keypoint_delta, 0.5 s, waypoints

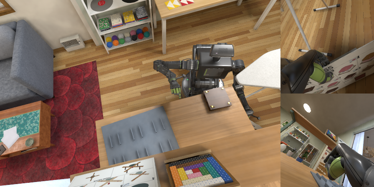R 139 1245 500, 15 35 -93, 4 -94 -34, 0, tips 21 44 80, 17 48 125, 6 44 74, -10 40 67, -22 38 60. L 921 1991 496, -11 92 -39, -59 -37 -72, 30, tips 15 -24 124, 21 -69 125, 4 -69 125, -12 -70 122, -28 -72 110. Base. Camera 2226, -12 91 40, 99 14 0

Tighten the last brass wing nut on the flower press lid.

Rt500500499i500499500m500500500r500500500l500500500 L500500500506505508493496492t500498500i500510500m500510500r500511500l500510500
